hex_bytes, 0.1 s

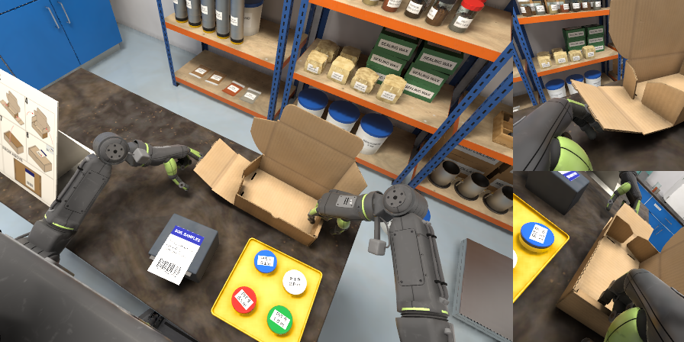R 219 653 313, -3 100 2, -88 -4 46, 24, tips 15 19 124, 15 74 126, 6 42 72, -10 40 66, -21 39 59. L -124 656 445, 50 82 -26, -60 11 -79, 50, tips 15 -14 125, 24 -79 125, 7 -79 125, -10 -40 66, -21 -39 59. Base. Camera 702, 6 81 59, 100 -7 0

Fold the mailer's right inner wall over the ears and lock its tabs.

80480A80B800800800BE080080080080080080080080080080080080080080080086F7C57AC7DB78F8C3791800800800800800800800800800800800800800800800800800800
